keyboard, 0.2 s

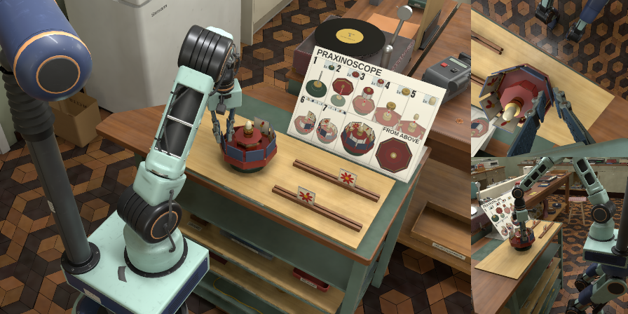R -30 1066 1183, 0 100 1, -98 0 -22, 20. Base. Camera 1996, 0 70 71, 100 0 0

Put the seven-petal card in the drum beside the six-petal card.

> d17 r30 s12 q3 z2
